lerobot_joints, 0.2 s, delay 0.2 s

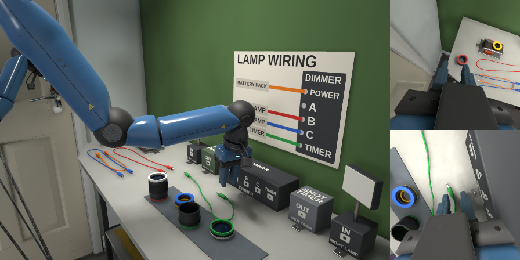R joints 42 23 75 15 -101 -99, 477 -499 61, 13 23 -97, 86 -50 0, 24. L joints 29 0 137 28 -98 -26, 483 317 276, 70 -14 -70, -20 -98 0, 30. Torso joints 721. Base. Camera -183 -865 448, 77 57 -29, 59 -81 -2
{"right_j1.pos": 42.2, "right_j2.pos": 23.4, "right_j3.pos": 75.0, "right_j4.pos": 15.0, "right_j5.pos": -101.4, "right_j6.pos": -99.4, "right_grip.pos": 26, "left_j1.pos": 28.5, "left_j2.pos": 0.2, "left_j3.pos": 137.3, "left_j4.pos": 27.8, "left_j5.pos": -98.3, "left_j6.pos": -26.0, "left_grip.pos": 32, "t1.pos": 721.2, "forward.pos": 0.0, "left.pos": 0.0, "turn_left.pos": 0.0}

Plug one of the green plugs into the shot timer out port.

{"right_j1.pos": 43.6, "right_j2.pos": 24.7, "right_j3.pos": 68.2, "right_j4.pos": 17.1, "right_j5.pos": -101.1, "right_j6.pos": -113.9, "right_grip.pos": 26, "left_j1.pos": 28.5, "left_j2.pos": 0.2, "left_j3.pos": 137.3, "left_j4.pos": 27.8, "left_j5.pos": -98.3, "left_j6.pos": -26.0, "left_grip.pos": 32, "t1.pos": 721.2, "forward.pos": 0.0, "left.pos": 0.0, "turn_left.pos": 0.0}
